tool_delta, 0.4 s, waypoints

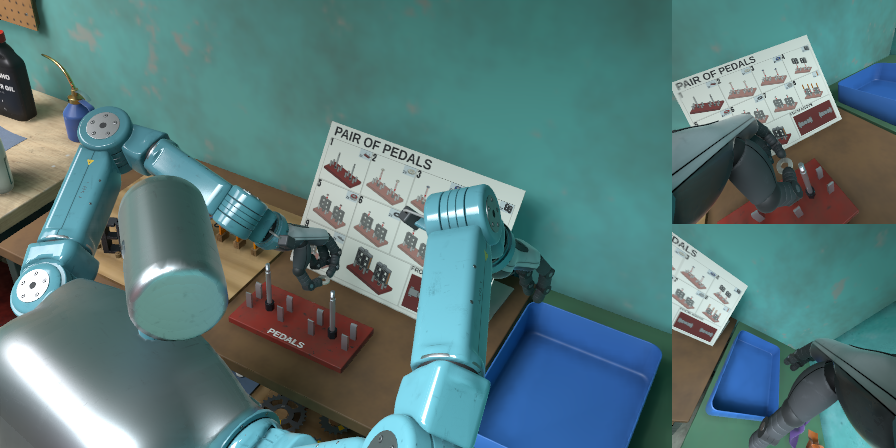R 220 706 756, 0 100 0, 83 0 56, 96, tips 15 -12 123, 21 106 124, 4 106 125. L -8 929 1055, 32 91 -24, -60 0 -80, 9, tips 18 -29 107, 18 -62 109, 6 -44 67. Base. Camera 1067, 1 60 80, 100 -1 0

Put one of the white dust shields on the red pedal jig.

R500500500t500500500 L515501514504504502496t500498498i501504498m500500500
